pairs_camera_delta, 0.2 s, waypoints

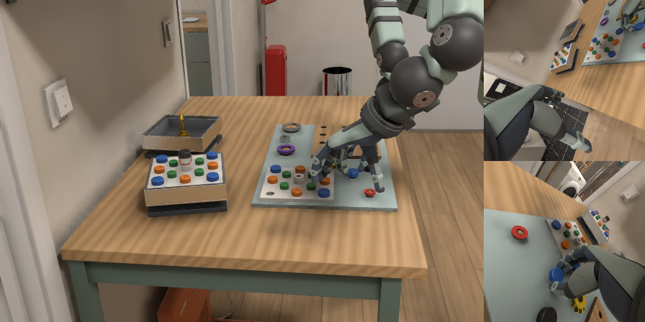R 259 19 1241, 6 91 41, -97 15 -20, 24, tips 13 20 104, 20 57 105, 6 57 105, -8 34 55. L 174 30 853, 5 91 41, 81 20 -55, 81, tips 13 10 103, 18 -89 104, 3 -89 105, -11 -90 102. Base. Camera 563, -5 -91 -40

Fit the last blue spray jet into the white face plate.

R: position x=+0 y=+0 z=+0 grip=-6 thumb thumb_x=+0 thumb_y=+3 thumb_z=+0 index index_x=+0 index_y=-3 index_z=+0 middle middle_x=+0 middle_y=-3 middle_z=+0 ring ring_x=+0 ring_y=+0 ring_z=+0 | L: position x=+0 y=+0 z=+0 | base forward=+0 left=+0 turn_left=+0.0
